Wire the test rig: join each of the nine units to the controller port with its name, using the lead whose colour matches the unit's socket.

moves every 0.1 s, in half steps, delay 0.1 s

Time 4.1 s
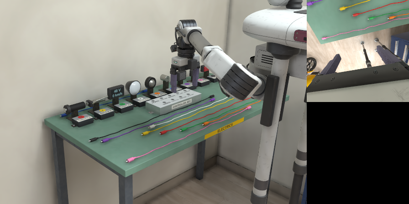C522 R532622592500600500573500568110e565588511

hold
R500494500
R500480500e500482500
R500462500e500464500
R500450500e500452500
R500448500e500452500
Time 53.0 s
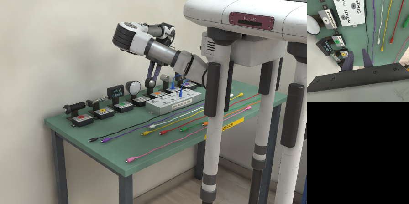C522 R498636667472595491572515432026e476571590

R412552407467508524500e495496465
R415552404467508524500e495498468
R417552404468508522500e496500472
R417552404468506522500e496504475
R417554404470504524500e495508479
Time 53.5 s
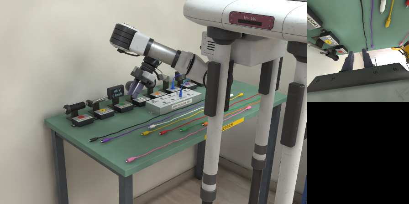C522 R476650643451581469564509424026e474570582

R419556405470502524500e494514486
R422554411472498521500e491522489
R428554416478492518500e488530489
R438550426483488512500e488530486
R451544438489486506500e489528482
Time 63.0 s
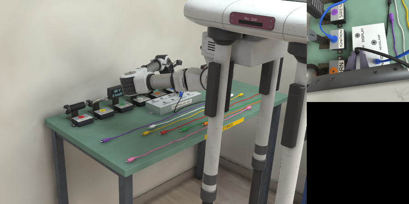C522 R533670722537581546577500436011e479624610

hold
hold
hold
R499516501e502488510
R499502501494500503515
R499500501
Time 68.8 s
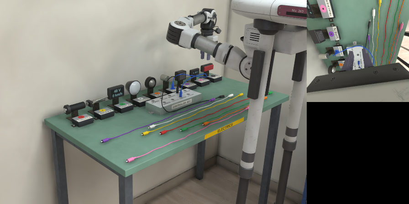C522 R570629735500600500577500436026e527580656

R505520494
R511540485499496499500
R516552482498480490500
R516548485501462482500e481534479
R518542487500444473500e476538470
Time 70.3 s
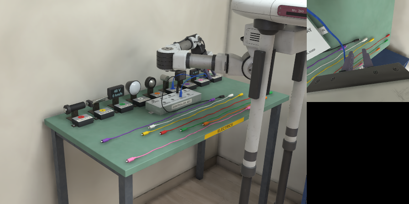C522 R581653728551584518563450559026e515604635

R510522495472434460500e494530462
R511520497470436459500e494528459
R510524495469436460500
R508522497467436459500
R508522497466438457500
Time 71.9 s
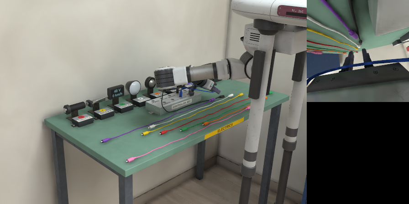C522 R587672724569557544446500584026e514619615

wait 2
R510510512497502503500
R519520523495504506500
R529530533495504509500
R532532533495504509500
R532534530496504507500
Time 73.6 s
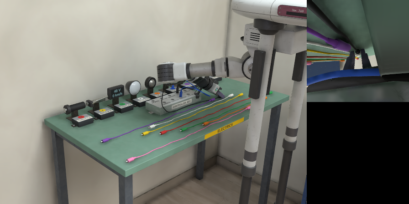C522 R596682733567563539449501586019e516619633

hold
hold
R504484498
R504462501500502503500
R502432515509506505500
R501420525517510511500
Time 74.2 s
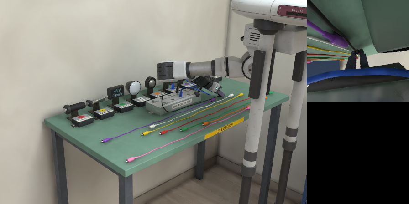C522 R596679734566564539449500586012e516616634

R499416537523518522500e501438525
R500420544528526534500
R499428548528532543500
R499438548527534547500
R496444551524532550500
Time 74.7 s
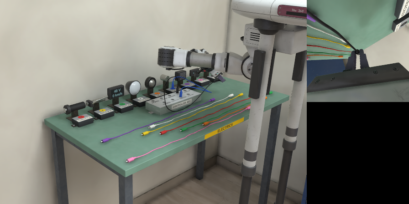C522 R597659743559570541469473591012e517601641

R498446555523532552500e535422560
R497450562520532552500e542422561
R497456568520532552500
R498462575519530553500
R499466581518530555500
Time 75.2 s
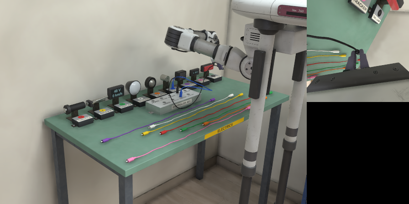C522 R596646757537583542513450586012e526583657

R500472588515528555500e575452575
R503480593515526555500e575478578
R504486599513524556500e578502581
R504494602511520556500e588504579
R505498603509516558500
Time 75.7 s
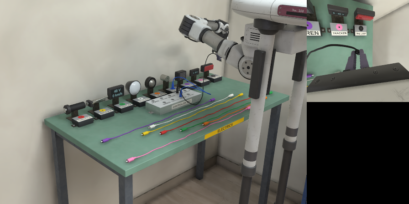C522 R597639777510587548552455572012e544576676

R505502603509512558500
R501518605505506556500
R497540601502498554500
R493574572496492543500
R489598541491490527500e603580544
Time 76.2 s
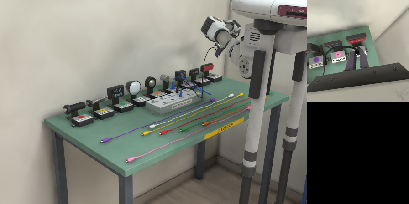C522 R597641806470579553576486563012e573582696

R485604519492490514500
R489592509496494504500
R493576502
R496552499
R500528497
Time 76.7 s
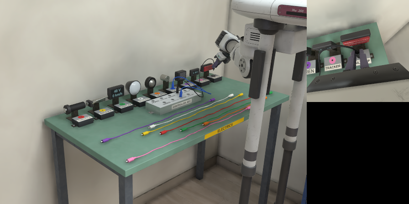C522 R595663813457577547573499568012e589599702

R500510500
hold
hold
hold
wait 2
R500508500
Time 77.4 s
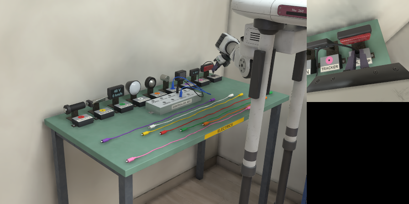C522 R595666812457577547573499568012e590601702

R500516500
R500518500
R500514500
R501512499
R501514499
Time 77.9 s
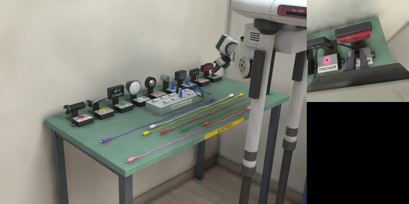C522 R595670812457577547573499568012e590603702

R500518500
R500526500
R500538500
R499550499497500500500
R499548499
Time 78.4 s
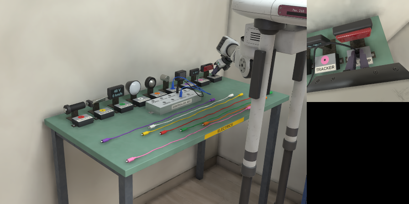C522 R596672812457576548573498568012e591605702

R499544499
hold
hold
R499522499e503500500
R499506499493500496514
R499502499
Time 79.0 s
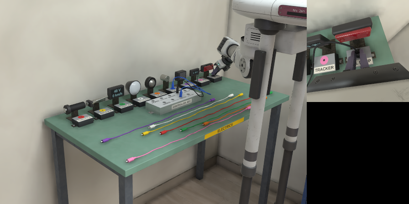C522 R596673813456576549573499568012e592606702

R499500499
hold
hold
hold
hold
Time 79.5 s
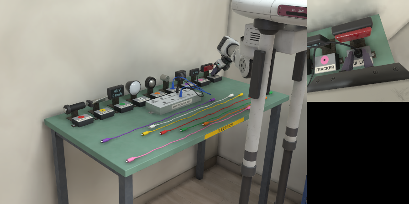C522 R595673813457578546573499568026e592605702

hold
R501496499
R508480491
R515458484
R523434475
R529414469e473424488
R530394462e471412484
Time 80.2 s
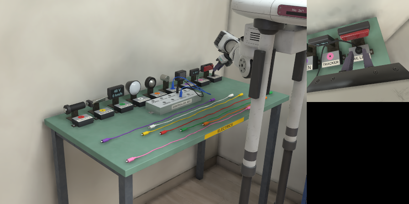C522 R598665809457577546573500568026e588598702

R527380457e471408478
R510372454500500500500e464408472
R490376452500502503500e451422465
R460394438498510511500e419446458
R436420419492516520500e392478452
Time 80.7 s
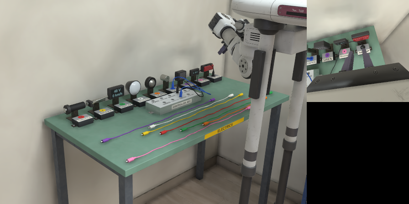C522 R601633797456576548574500567026e579576696

R419454402482520525500e382502448
R414482396475520524500e389516446
R413502391467520521500e403508440
R413510389460522517500e418492435
R414514387454524512500e428482430
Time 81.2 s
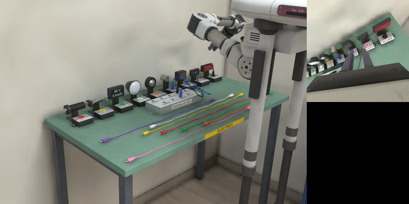C522 R583625775450575543582524553026e552575682

R415516388451524509500e434482427
R415516388449524505500e438486426
R415516388449526502500e442488421
R415516388450528500500e445490418
R415516388450530498500e450494418
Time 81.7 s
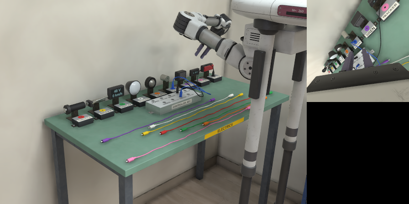C522 R560629744452585519587546516026e535570663

R417514390450530498500e455494417
R415514388452528496500e462496415
R415512388455528496500e467494415
R415512388456528497500e471494413
R417512387459528497500e477494413
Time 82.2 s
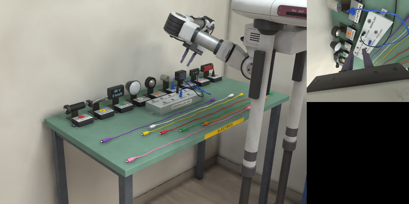C522 R539632716455589495587542474026e524569641

R418512385459526497500e483494413
R417512384460524499500e488492413
R417512387462522500500e494490415
R415512386466520501500e500488415
R415510386468518503500e504486416
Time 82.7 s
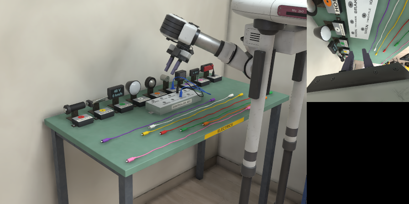C522 R517636687453585475578527444026e520567619

R417508384470516505500
R418510385471516508500e503514412
R415510386472516509500e505520412
R415510386474514511500e515504416
R415508386475512512500e521496421
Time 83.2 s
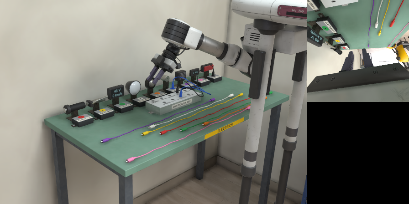C522 R495638658444573462568514428026e521567596

R415508388475512515500e520512420
R415514388475512515500e520518426
R417522390478510515500e519534424
R420540395482504511500e513540436
R427560402485498505500
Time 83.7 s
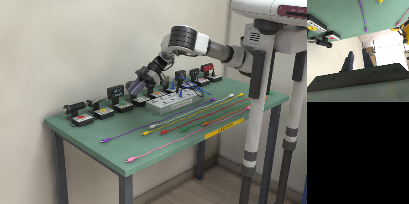C522 R474642629432557454560506420026e526570577

R437582415489494500500
R449594428497488497500
R463596446503486494500
R473586461503486494500
R484566477501492496500
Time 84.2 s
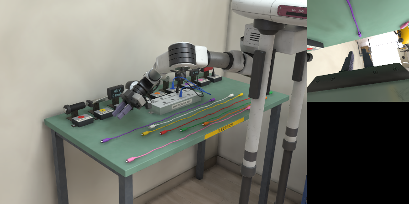C522 R460663610438556445566500425026e526584569

R488546483
R494524492
R497510497
hold
hold
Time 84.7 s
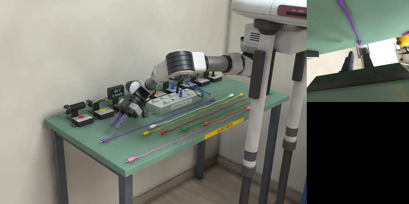C522 R458671607440557444568500427026e524591569

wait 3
R492508488
R482518475500498500500
R476526464
R473528464e504510490
R476530467501498501500e501510496
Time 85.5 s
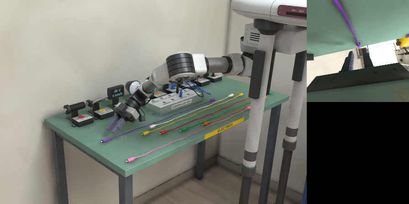C522 R454675602440557443569500427026e524593568

R481530474e500516497
R488528483
R490522490
hold
R499506499
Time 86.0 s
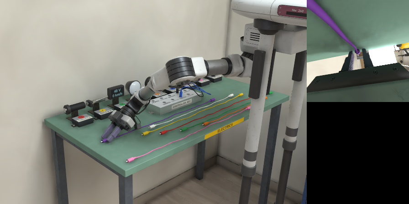C522 R450681597440557443569501428026e525596567

hold
R500502500500502500474
hold
R500502500501500499500
hold
hold
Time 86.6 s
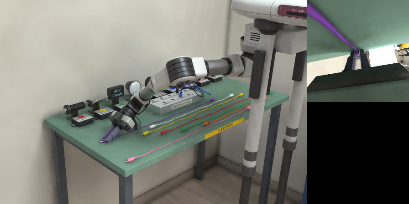C522 R450681597440557443569500428015e525597567

hold
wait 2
R501482501
R502458504500502500500
R506430514501506501500
R514418526506512503500
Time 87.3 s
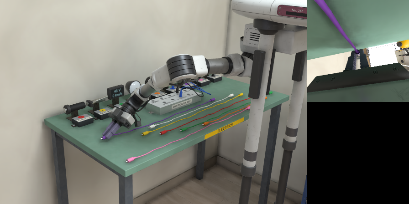C522 R450676598440557444568501427012e525594566

R527410544517516499500
R538408560530520495500e545428463
R545412572539518490500
R549420576546516486500
R552430582549512483500
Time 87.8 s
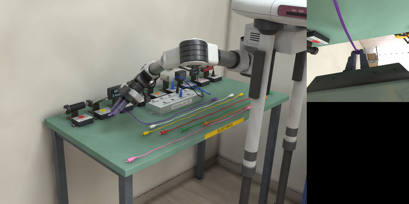C522 R459654612436569467558516420012e534578559

R557438586550510478500
R563450591550506476500e526502472
R567460592551502474500e516512480
R571474596549498471500
R574484599547494467500
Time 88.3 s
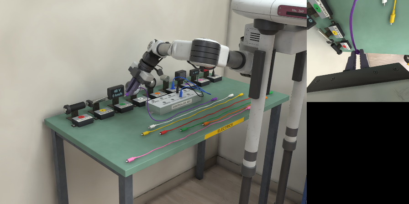C522 R475641634450587505558538428012e543576550

R577492602544492464500e478544506
R579494600543488463500e476540511
R577496599540484463500e472542515
R576494598538480462500e470542521
R573496595537478460500e470542524
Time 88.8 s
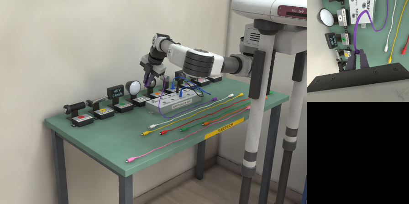C522 R495639659475591534577540450012e538585552

R570500589535476459500e474544519
R568512588532476456500e471552525
R562528583528476455500e470558532
R549558565517478456500e471564534
R531582546507482460500e477564531
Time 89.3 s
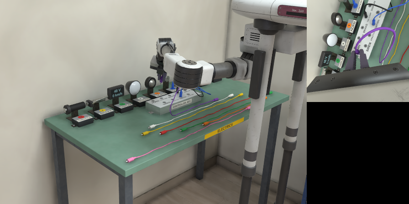C522 R512642681499583555596517477012e530597558

R517590526502488472500e487558520
R506582514499494486500e493548513
R503564506e497534509
R501548501e500524503
R500526500500500500500e501510499
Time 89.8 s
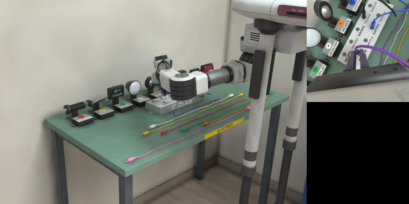C522 R515662686509582556599500484012e527611564

hold
hold
hold
hold
hold
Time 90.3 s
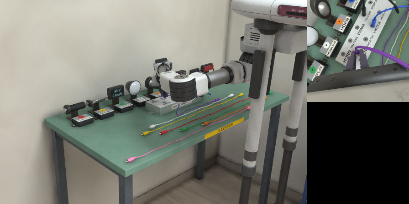C522 R515664686509582557599500484012e527612564

hold
hold
hold
hold
hold
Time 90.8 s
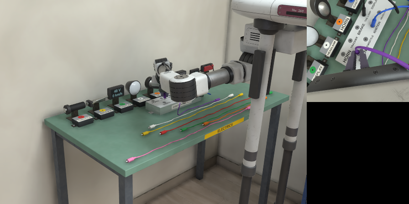C522 R515664686509582557599500484012e527612564

hold
hold
hold
hold
hold
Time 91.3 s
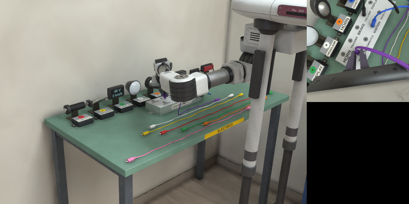C522 R515664686509582557599500484012e527612564

hold
R497508500
R496514502
R496516502
R496514502
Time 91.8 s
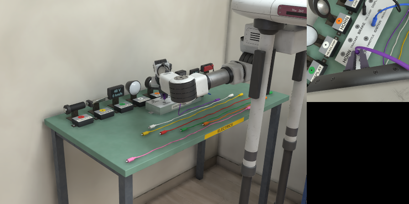C522 R515665686509582557599500484012e527613564

R499514501
R500516500
R500518500
R500522500
R500528500
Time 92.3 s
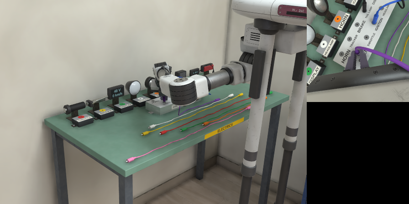C522 R515669686509582557599500484012e527615564

R500532500
hold
R500526500
hold
hold
R500514500e493488507
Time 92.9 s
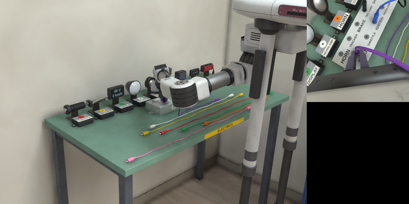C522 R515670686509581558599500484012e528617564

R500502500494500500514
R500498500
hold
hold
hold
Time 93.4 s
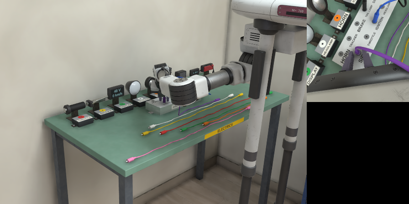C522 R515670686509582557599500484026e527615564

hold
R499496499
R498480490
R496458480497500500500
R495436468490500502500
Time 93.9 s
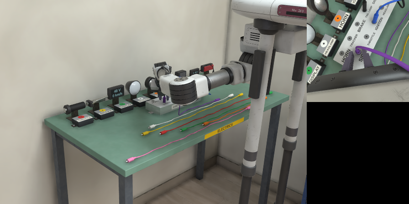C522 R514669686509582557599500484026e527614564

R493420458480500504500e500420492
R494406451463500504500e491384513
R498394449451500506500e487360537
R510386463442502509500e485348568
R528388485444502511500e488362587
